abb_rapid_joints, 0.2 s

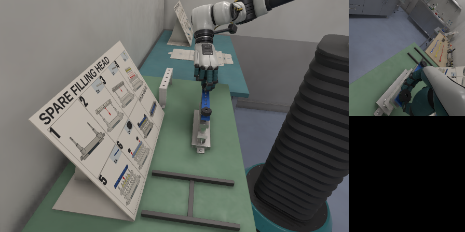R joints 1 62 104 83 -66 -34, 424 -412 134, 0 0 -100, 72 69 0, 20, tips 7 30 123, 24 63 125, 8 66 125, -10 41 57, -22 40 52. Torso joints 436. Base. Camera 1023 -122 470, -66 -46 -59, -60 79 6
MoveAbsJ [1.5,62.1,103.8,83.0,-66.5,-34.1], vmax, fine, tool0;
g_MoveTo 19.8;
Set_thumb [7.0,29.9,123.4];
Set_index [23.9,63.3,124.7];
Set_middle [8.1,66.1,125.0];
Set_ring [-9.9,41.3,57.4];
Set_little [-21.6,40.4,52.3];
Set_torso [435.9];
Set_base [0.0,0.0,0.0];

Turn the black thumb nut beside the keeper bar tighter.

MoveAbsJ [0.4,62.6,105.0,81.3,-64.7,-31.1], vmax, fine, tool0;
g_MoveTo 4.6;
Set_thumb [22.9,66.9,106.4];
Set_index [20.8,46.2,118.8];
Set_middle [5.2,46.1,116.0];
Set_ring [-9.9,41.9,56.1];
Set_little [-21.5,41.1,50.9];
